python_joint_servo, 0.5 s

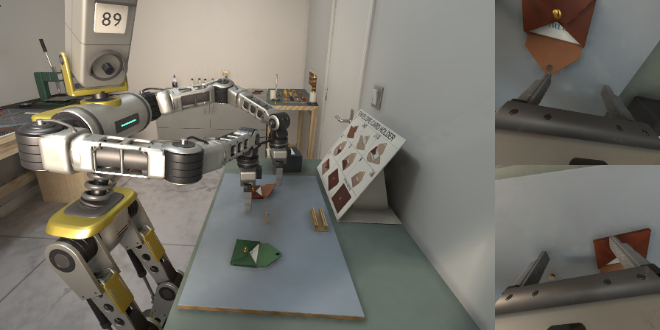R joints 84 -5 -92 70 -95 85 -118, 436 97 32, 0 2 -100, -22 98 2, 109. L joints 101 40 -115 81 -79 74 -130, 520 247 49, 1 0 -100, -22 98 0, 90. Torso joints 422. Base. Camera 581 -729 494, -16 91 -38, 98 17 0
right.servo_j([1.458, -0.080, -1.610, 1.222, -1.656, 1.487, -2.054])
right.gripper.move(0.109)
left.servo_j([1.763, 0.702, -2.006, 1.416, -1.376, 1.284, -2.266])
left.gripper.move(0.090)
torso.move(0.422)
base.move(0.000, 0.000, 0.000)

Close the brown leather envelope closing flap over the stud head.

right.servo_j([1.458, -0.088, -1.617, 1.213, -1.661, 1.491, -2.050])
right.gripper.move(0.110)
left.servo_j([1.855, 0.806, -2.042, 1.661, -1.392, 1.295, -2.144])
torso.move(0.421)
